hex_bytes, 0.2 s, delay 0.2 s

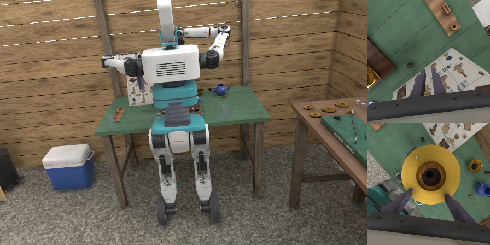R -69 549 1949, -3 100 3, 72 0 70, 104. L -416 721 2146, 0 100 0, -86 0 50, 19. Base. Camera 1619, -4 45 89, 100 10 0

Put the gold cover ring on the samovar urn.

7F38028DA800800800473800800800800800800DA7800800800
